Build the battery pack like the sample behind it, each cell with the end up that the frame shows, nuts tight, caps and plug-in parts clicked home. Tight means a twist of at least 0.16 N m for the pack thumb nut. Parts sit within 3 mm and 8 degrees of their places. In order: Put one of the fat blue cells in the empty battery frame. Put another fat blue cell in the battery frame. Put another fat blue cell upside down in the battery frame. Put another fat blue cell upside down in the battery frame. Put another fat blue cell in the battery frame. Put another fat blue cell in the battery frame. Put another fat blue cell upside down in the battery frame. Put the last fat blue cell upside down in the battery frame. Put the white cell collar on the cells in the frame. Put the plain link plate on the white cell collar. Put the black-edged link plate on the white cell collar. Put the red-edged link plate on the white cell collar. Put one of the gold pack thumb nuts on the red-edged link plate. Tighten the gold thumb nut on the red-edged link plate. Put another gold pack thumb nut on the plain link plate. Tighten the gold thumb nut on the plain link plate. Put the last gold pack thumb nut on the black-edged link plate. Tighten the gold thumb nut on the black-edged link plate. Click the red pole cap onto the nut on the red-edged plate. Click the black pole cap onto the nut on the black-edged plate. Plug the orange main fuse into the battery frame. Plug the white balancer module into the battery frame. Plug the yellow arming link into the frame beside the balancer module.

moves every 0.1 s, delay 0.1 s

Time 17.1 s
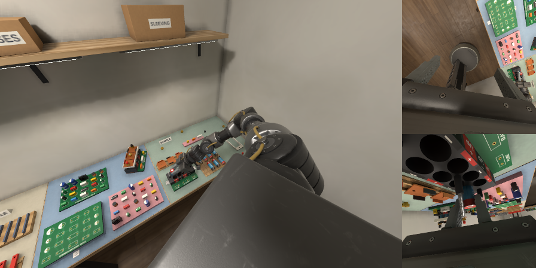C544 R453686364430571492512500401025e549595372 L378566235500600500515500599110e387487172 E448544

R500502500
hold
hold
R500500500500500500510
R500500500500500500504
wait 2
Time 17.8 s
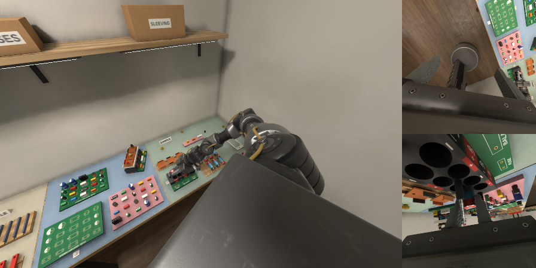C544 R452687364430571492512500401029e548596372 L378566235500600500515500599110e387487172 E448544

hold
hold
R500499500
R500493500
R500485500
R500471500
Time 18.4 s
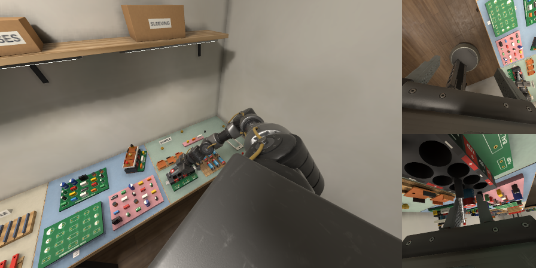C544 R452686364430571492512500401029e549595372 L378566235500600500515500599110e387487172 E448544

R501461501502499500500
R510464506512493499500
R520473512524487498500
R527483516533483498500
R529491518535481497506
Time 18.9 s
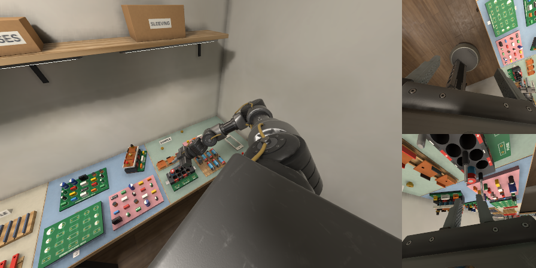C544 R457670367431573498521518404029e557585375 L378566235500600500515500599110e387487172 E448544

R531497519536479495500
R530500519536479493500e517489497
R530503519536479491500e514491497
R530506519535480489500
R531510519534480486500
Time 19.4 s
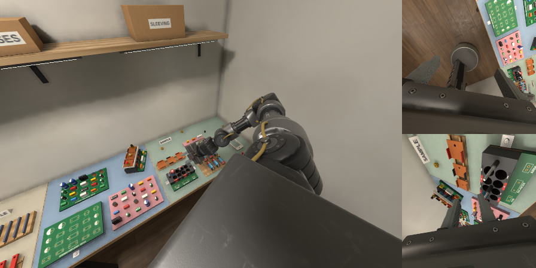C544 R472668376435573521555564446035e567578373 L378566235500600500515500599110e386487172 E448544

R531513518532480483500
R532516518531479481500
R532519518530479479500
R531521518529480477500
R530522518527480476500
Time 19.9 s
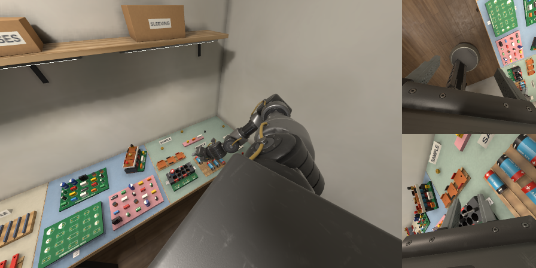C544 R489676386447574542583554510035e571579371 L378566235500600500515500599110e386487172 E448544

R530522517525481476500
R526520515522484478500e492513499
R520516510516488483500
R511509507510492489500
R506504503505496494500
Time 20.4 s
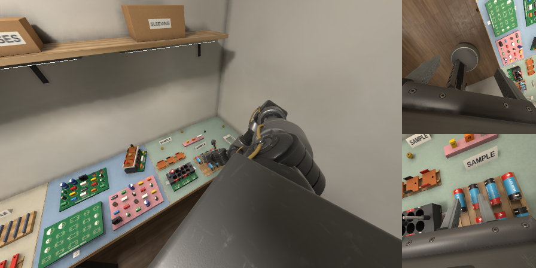C544 R503686394460571558586507551035e568585370 L378566235500600500515500599110e386487172 E448544

hold
hold
hold
R500506500
R500512500
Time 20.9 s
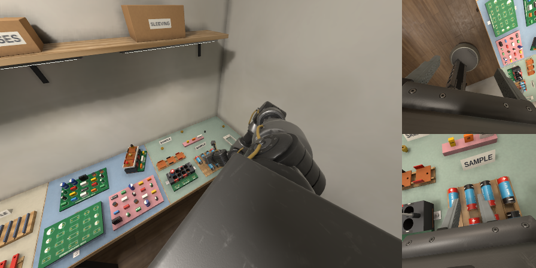C544 R505688395462571559584500554035e568586370 L378566235500600500515500599110e386487172 E448544

R500517500500501500500
R500519500
R500517500
R500513500
R500507499
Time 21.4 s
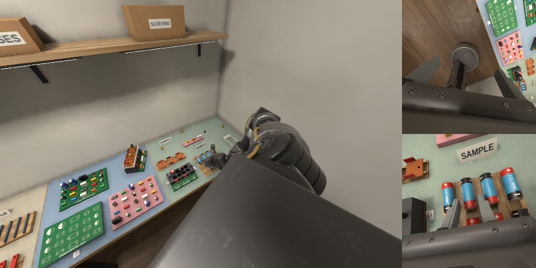C544 R505696395463571560585500553035e565592369 L378566235500600500515500599110e387487172 E448544

hold
R500500500
R500500500500500500465
hold
hold
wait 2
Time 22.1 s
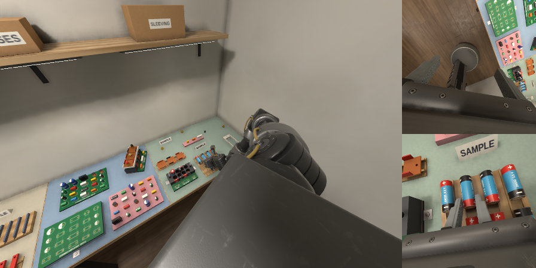C544 R504698395463571560585500553025e564594369 L378566235500600500515500599110e386487172 E448544

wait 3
R500494500
R500485500500500501500
R497472498498503503500
R493463494495507507500
R485461489488513515500
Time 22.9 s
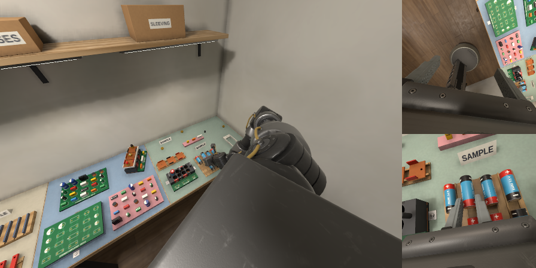C544 R504692394462571559586502552025e566590369 L378566235500600500515500599110e386487171 E448544

R479464483482519522500
R475467480479523525500
R474470480479524525500e502488503
R474474481478524525500
R474477481477524524500
